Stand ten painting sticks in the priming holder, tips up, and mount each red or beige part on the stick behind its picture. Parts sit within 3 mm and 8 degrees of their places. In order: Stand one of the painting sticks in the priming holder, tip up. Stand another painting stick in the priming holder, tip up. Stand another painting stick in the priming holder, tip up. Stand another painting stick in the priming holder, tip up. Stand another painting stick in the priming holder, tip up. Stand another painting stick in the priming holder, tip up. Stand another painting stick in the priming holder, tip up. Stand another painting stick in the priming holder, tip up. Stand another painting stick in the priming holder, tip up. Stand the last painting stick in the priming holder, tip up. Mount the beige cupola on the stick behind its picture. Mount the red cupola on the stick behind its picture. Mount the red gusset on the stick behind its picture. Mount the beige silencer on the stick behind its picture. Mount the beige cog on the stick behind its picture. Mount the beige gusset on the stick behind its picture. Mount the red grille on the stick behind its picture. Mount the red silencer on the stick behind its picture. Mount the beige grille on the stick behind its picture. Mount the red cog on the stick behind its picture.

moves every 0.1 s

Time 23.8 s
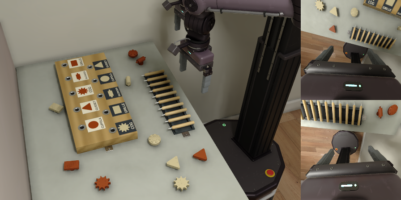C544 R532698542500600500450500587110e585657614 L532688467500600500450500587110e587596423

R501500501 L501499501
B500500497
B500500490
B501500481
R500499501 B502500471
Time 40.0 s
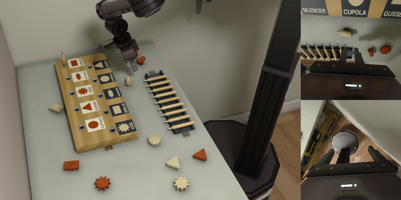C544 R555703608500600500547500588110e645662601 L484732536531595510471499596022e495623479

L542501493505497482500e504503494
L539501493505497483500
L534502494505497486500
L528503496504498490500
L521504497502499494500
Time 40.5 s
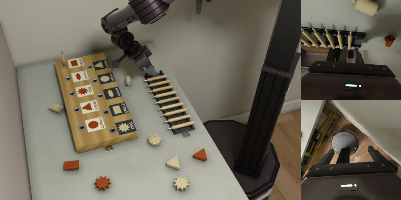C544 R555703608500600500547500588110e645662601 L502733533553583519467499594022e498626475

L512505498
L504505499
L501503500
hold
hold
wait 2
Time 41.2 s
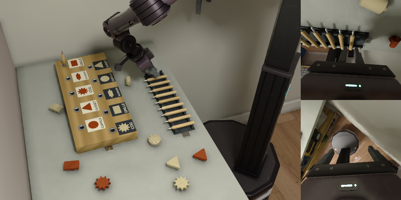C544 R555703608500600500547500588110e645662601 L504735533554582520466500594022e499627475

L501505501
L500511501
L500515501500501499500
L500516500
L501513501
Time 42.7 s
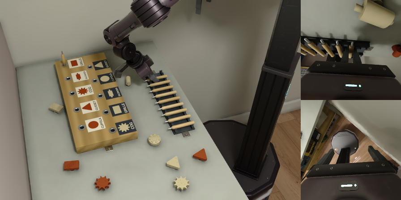C544 R555703608500600500547500588110e645662601 L504744533554582519467500594011e499632480

hold
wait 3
L501490500
L499480500499500501500
L489476499498501506500
L480478498496502511500
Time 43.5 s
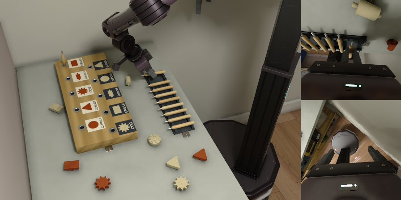C544 R555703608500600500547500588110e645662601 L500736532549586517468500595011e499628476

L473482498495502515500
L468486498495502517500e495484495
L466489498494503518500
L464490498494503518500
L465491497495503518500
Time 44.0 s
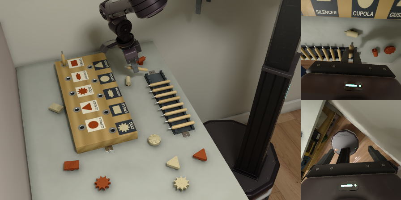C544 R555703608500600500547500588110e645662601 L481729531519598505473500596011e496620473

L464492497495503519500
L464493497495502519500
L464493498495502518500
L464493498496503518500
L463493498496503519500e497496503
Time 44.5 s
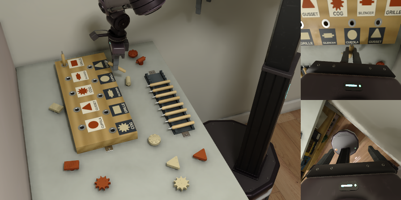C544 R555703608500600500547500588110e645662602 L461726529485599497478500598011e496618473

L463494498496503519500e496496505
L463494498496503519500
L464494498496502519500
L464494498496502519500
L464495498497503519500
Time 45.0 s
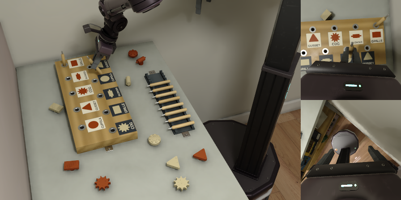C544 R555703608500600500547500588110e645662602 L439723528451587491482500598011e494617475

L464495498497503519500
L464496499497503519500e496502511
L465497499498503519500
L466497499498503518500
L470499500498503516500
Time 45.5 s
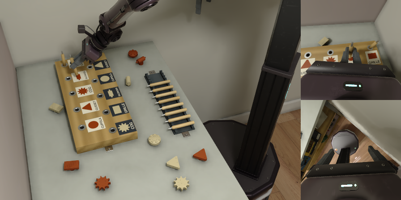C544 R555703608500600500547500588110e645662602 L420722527425565490487501599011e493619480

L477502500499502512500
L484505500500501507500
L492506500500501503500
L499505501
L502503500
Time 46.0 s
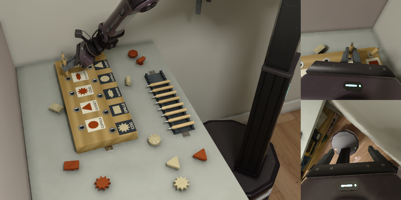C544 R555703608500600500547500588110e645662602 L413725527419557491489500599011e493623486

hold
hold
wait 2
L502500501
L502502501
L502507500e500504508
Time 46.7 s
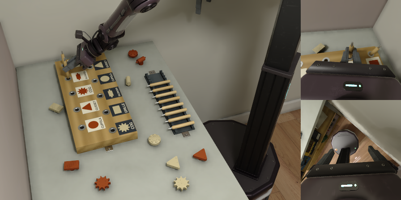C544 R555703608500600500547500588110e645662602 L413726527419558491489500599011e493624486

L501511500
L501513500
L502513500
L501511500
L501508501
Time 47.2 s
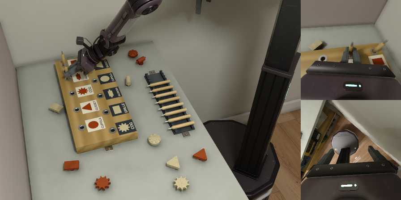C544 R555703608500600500547500588110e645662602 L413733527419558491489500599011e494629491

hold
L502500500
R501500500
hold
L501500500500500500511
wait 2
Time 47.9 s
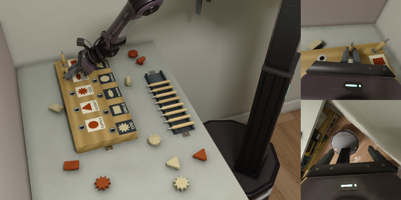C544 R555703608500600500547500588110e645662602 L413734527418557491489500599011e494629492

hold
L501500500
hold
L503497500
L510493500
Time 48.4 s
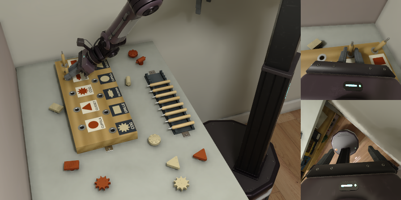C544 R555703608500600500547500588110e645662602 L414734527419557491489500599022e494629492

L518489501500500499500
L526492501501499493500e497487485
L532496500501498488500
L535498499502498484500
L535499498502497482500
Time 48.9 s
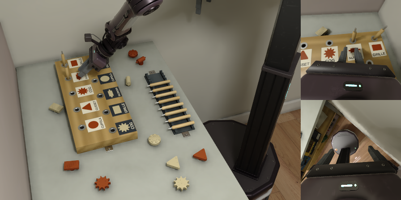C544 R555703608500600500547500588110e645662602 L430731527432572491486500599022e494623481

L536500498503497481500
L537501499503497481500e502495490
L537500498503497481500e501495493
L536500499503497481500e501496494
L537501498503497481500
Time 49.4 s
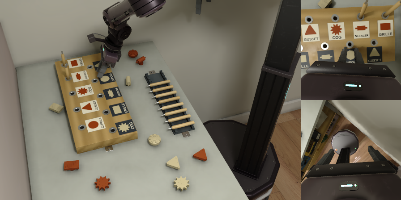C544 R555703608500600500547500588110e645662602 L449732526461592493481500598022e496620474

L538501499503497481500
L538500499504497481500
L537500499504497482500
L537500499504497482500
L538500500504497481500
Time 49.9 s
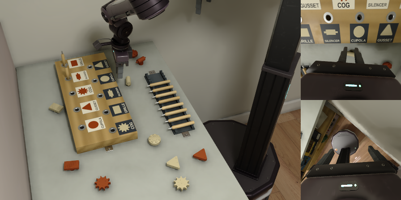C544 R555703608500600500547500588110e645662602 L469732525496600499476500597022e497620471

L538499500504497481500e500499499
L537499500505497482500e501499498
L536499500505497482500
L537499499505497482500
L537499499506497482500
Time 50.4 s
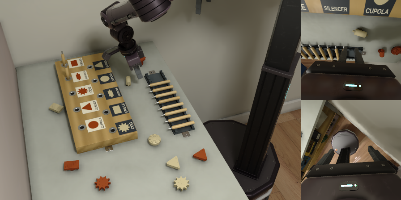C544 R555703608500600500547500588110e645662601 L489732525530595509470500595022e499620469

L536499499506497482500
L534500500505498483500
L532501501505498485500
L526502500504498489500
L519504499502499494500
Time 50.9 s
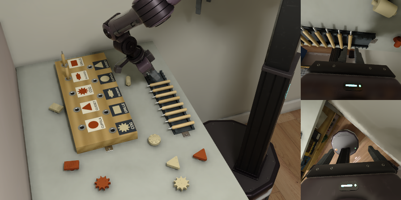C544 R555703608500600500547500588110e645662601 L505733525553583519466500594022e501624468

L511505500501500497500
L505505500
hold
hold
hold
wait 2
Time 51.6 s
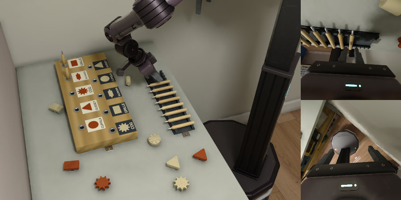C544 R555703608500600500547500588110e645662602 L507735525554582519466500594022e501626469

L501505500500500501500
L500511500
L501516500
L501518500e497508512
L501515500
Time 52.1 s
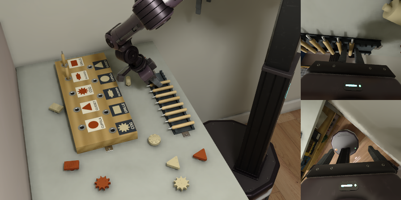C544 R555703608500600500547500588110e645662602 L507742525554582519466500594022e501629472

L500508500
L501503500
hold
hold
L502499500500500501478
hold
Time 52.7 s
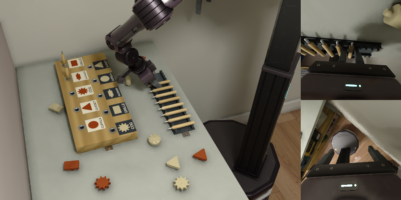C544 R555703608500600500547500588110e645663602 L506744525554582519466500594022e501630474

hold
hold
hold
hold
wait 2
L501489501
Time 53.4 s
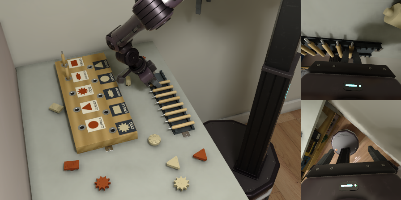C544 R555703608500600500547500588110e645663601 L507743525553582519466500594011e501630473

L499480500499501501500
L490477498497501506500
L481478496496502511500
L474481494495503515500
L470486493495503517500
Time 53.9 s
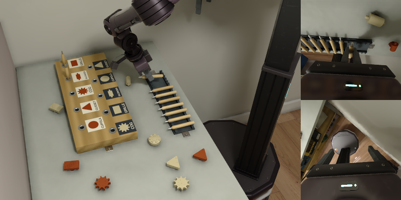C544 R555703608500600500547500588110e645663601 L497732522538592512470500595011e501622466

L468489492495503518500
L467490492494502519500
L466491492494502519500
L466492492495503518500
L465492492496503518500
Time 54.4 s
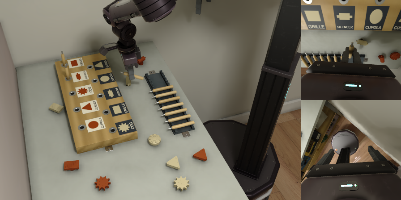C544 R555703608500600500547500588110e645663601 L478728518505600501475500597011e501616462

L465493493495503518500e499493498
L466493492495503519500e499494499
L466493492496503519500
L466494492496503518500
L466494492496503519500
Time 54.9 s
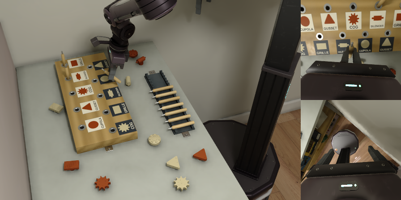C544 R555703608500600500547500588110e645662601 L458725513470595494480500598011e502614460

L466494492496502519500
L466494493497502519500
L465495493497503519500
L465495493497503519500
L466495493497503519500e497502505
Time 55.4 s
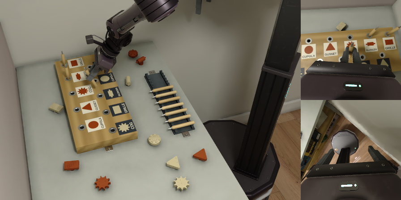C544 R555703608500600500547500588110e645662601 L438722509439578490484501599011e503615460

L467496493498503519500
L468497494498503518500
L471499495498503516500
L477502496499502512500
L485505498499502507500
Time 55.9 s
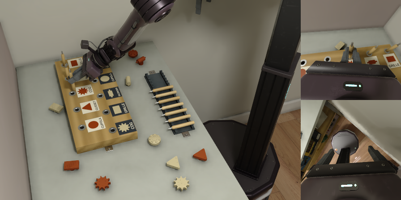C544 R555703608500600500547500588110e645662601 L422723505419558490489500599011e500619465

L493506499
L499505500500500501500
L502503500
hold
hold
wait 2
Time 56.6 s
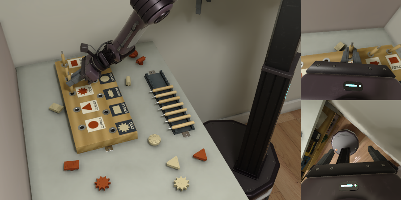C544 R555703608500600500547500588110e645662601 L421725505418557491489501599011e500621468

L501501500
L501503500501500501500
L501507500
L502511500
L502513500
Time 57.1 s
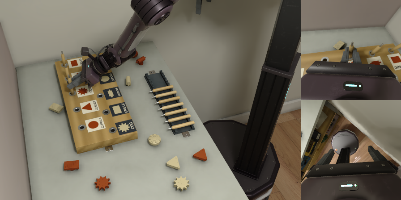C544 R555703608500600500547500588110e645662601 L421729505418556491489499599012e500624469

L501514501e497509512
L501511500
L501507501
L501503500
hold
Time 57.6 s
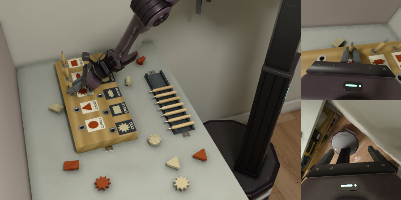C544 R555703608500600500547500588110e645662601 L421734505418556491489499599011e499627473

hold
hold
L501500500500500500511
hold
hold
hold
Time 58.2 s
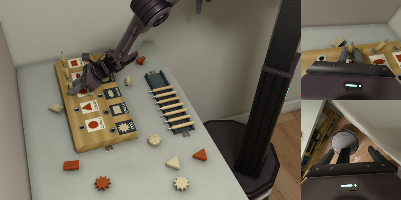C544 R555703608500600500547500588110e644663602 L421734505418556491489499599022e499627473

hold
hold
L506495501
L514491502
L522491502500500496500
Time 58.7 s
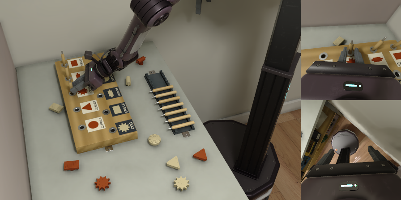C544 R555703608500600500547500588110e645662601 L425732505418557491489499599022e500626471

L529494502501499490500
L532497504502498485500
L533499504502497483500
L534500504502497482500e503489489
L535501504502498481500
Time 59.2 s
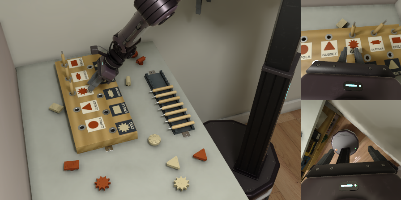C544 R555703608500600500547500588110e645663601 L442731507439579491485500599022e503619462

L534501504503497481500
L535501504503497481500
L535500504503497481500
L536500504503497481500
L536501504504497481500
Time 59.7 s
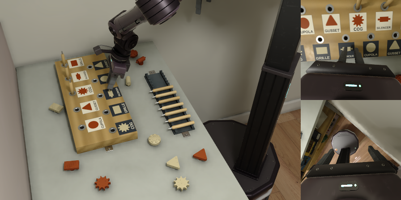C544 R555703608500600500547500588110e645663601 L461732509470595494480500598022e504616459

L536501505504497481500
L535500505504497481500
L535500505504497481500e497498503
L535500505504498481500
L535499505504498482500
